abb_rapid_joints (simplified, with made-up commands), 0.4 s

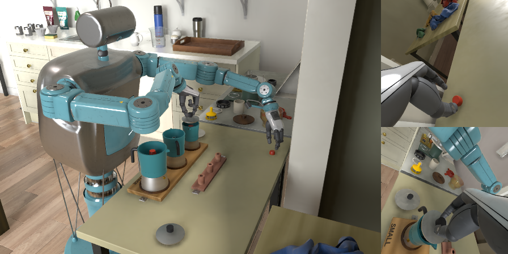R joints 98 -4 -81 105 60 -76 50, 371 175 173, 1 0 -100, 50 86 0, 7, tips 15 32 124, 15 64 125, 7 45 62. L joints 91 32 -86 41 111 -53 -46, 701 275 48, 0 0 -100, -71 71 0, 22, tips 15 -21 124, 15 -73 126, 6 -43 74. Torso joints 218. Base. Camera 937 -996 740, -39 81 -44, 90 43 -2
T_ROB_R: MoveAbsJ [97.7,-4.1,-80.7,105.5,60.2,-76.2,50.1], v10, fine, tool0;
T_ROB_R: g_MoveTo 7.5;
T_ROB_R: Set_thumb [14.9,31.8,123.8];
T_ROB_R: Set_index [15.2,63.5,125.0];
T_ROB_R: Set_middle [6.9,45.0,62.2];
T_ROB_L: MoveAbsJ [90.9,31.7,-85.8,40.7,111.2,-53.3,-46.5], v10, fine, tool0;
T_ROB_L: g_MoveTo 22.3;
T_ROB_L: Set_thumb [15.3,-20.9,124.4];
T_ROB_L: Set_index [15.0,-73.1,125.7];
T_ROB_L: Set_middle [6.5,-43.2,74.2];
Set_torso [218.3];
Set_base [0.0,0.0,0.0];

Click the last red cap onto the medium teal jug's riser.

T_ROB_R: MoveAbsJ [97.6,-3.7,-81.2,105.6,60.0,-75.3,50.1], v10, fine, tool0;
T_ROB_R: g_MoveTo 0.0;
T_ROB_R: Set_thumb [15.5,41.0,121.1];
T_ROB_R: Set_index [16.7,54.3,122.0];
T_ROB_R: Set_middle [6.9,45.0,62.1];
T_ROB_L: MoveAbsJ [90.6,31.5,-85.7,40.3,111.3,-53.3,-46.9], v10, fine, tool0;
T_ROB_L: g_MoveTo 22.6;
T_ROB_L: Set_thumb [15.3,-21.5,124.6];
T_ROB_L: Set_index [15.0,-72.4,125.3];
T_ROB_L: Set_middle [6.5,-43.4,74.1];
